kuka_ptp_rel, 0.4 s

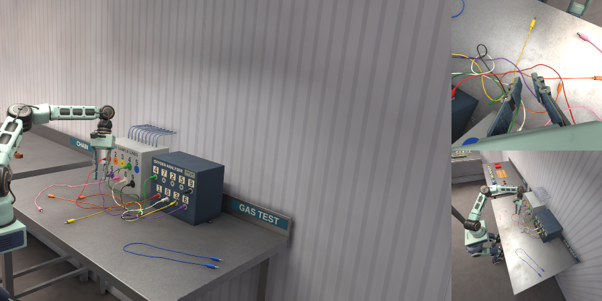R joints -55 63 -82 77 43 99 117, 508 82 143, -27 -24 -93, -67 75 0, 26. Torso joints 297. Base. Camera -485 -1447 741, 75 62 -24, 65 -76 8

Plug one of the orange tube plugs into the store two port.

PTP_REL {A1 -4.39, A2 2.10, A3 2.94, A4 0.53, A5 8.68, A6 3.65, A7 28.57}
